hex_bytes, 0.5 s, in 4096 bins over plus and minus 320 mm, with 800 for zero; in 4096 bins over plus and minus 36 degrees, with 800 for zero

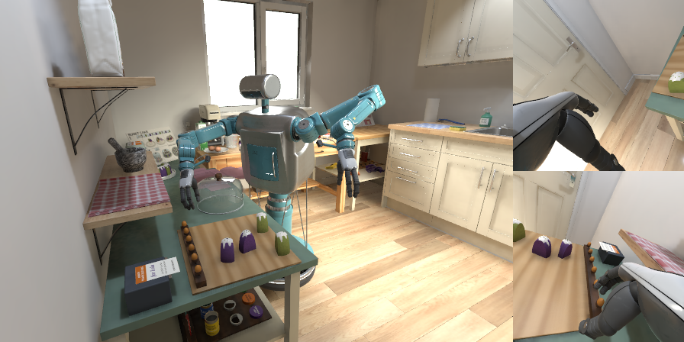R -264 433 981, 24 97 -4, -18 0 -98, 60, tips 15 10 125, 24 84 126, 6 84 125. L 310 344 877, 0 100 0, -6 0 100, 96, tips 15 12 123, 21 -106 124, 4 -106 125. Base. Camera 556, -1 30 95, 100 2 0

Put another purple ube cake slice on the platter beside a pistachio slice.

80080080080080080060F800800800800800800800800800800800800800800800000800800800800800800800800800974AB095F
